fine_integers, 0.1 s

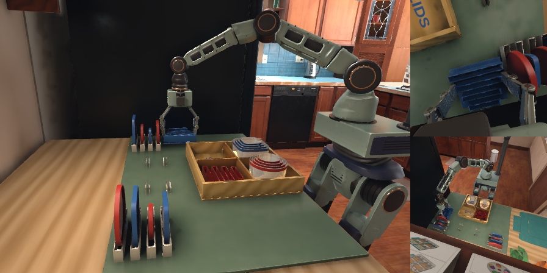R 604 -286 57, 0 2 -100, 100 -1 0, 117. Base. Camera 718 786 408, -20 -93 -32, -98 19 4
60435,-28644,5707,-22203,-22078,-199,11659,0,0,0

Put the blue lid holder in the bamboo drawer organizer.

60195,-27970,10255,-22802,-21487,-197,10677,-1,0,0
